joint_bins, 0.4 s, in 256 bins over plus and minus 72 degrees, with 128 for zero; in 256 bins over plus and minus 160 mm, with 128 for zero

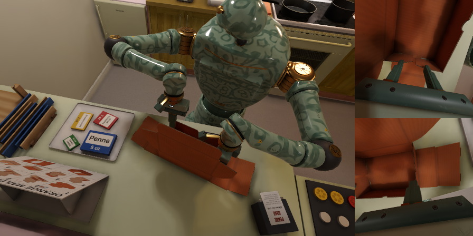R joints 123 40 -87 126 120 -104 111, 507 -113 103, 24 11 -96, 14 -99 -7, 0. L joints 106 29 -73 107 138 -133 38, 535 107 78, 0 0 -100, -100 -4 0, 53. Torso joints 99. Base. Camera 852 74 711, -52 -25 -82, -48 88 4

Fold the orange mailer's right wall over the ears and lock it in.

125 141 128 122 135 126 113 0 128 128 128 128 128 128 128 127 128 128 128 128
